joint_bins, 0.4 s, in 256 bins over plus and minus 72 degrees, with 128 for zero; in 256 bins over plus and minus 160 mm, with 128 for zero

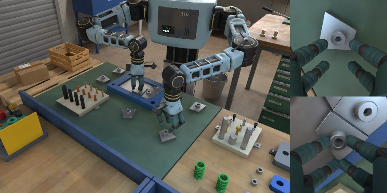R joints 71 47 -88 131 71 -91 56, 340 -124 937, 3 -2 -100, 89 46 2, 17, tips 19 -17 131, 19 16 131, -19 7 127, -19 -4 127. L joints 82 23 -92 72 -96 83 -70, 552 102 935, 0 0 -100, -50 -86 0, 28, tips 19 22 131, 19 -22 131, -19 -22 131, -19 22 131. Torso joints 746. Base. Camera 1252 258 1570, -77 -28 -57, -35 94 1

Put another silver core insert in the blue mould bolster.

127 127 127 126 126 129 127 6 128 128 128 128 128 128 128 128 128 128 128 128 128 128 128 128 128 128 128 62 128 128 128 128 128 128 128 128 128 128 128 128 128 128 128 128
